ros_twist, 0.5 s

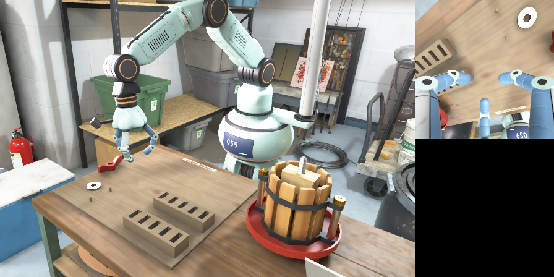R 605 -44 143, 0 12 -99, -84 -54 -6, 53, tips 0 -34 136, 30 17 136, -30 17 135. Base. Camera 1121 597 549, -74 -54 -39, -61 80 4

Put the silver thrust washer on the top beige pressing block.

twist: {linear: {x: 0.098, y: -0.197, z: -0.131}, angular: {x: -0.18, y: 0.02, z: -0.04}}
gripper: {position: 0.053}
thumb: {thumb_x: 0.000, thumb_y: 0.000, thumb_z: 0.000}
index: {index_x: 0.000, index_y: 0.000, index_z: 0.000}
middle: {middle_x: 0.000, middle_y: 0.000, middle_z: 0.000}
cmd_vel: {linear: {x: 0.000, y: 0.000}, angular: {z: 0.000}}
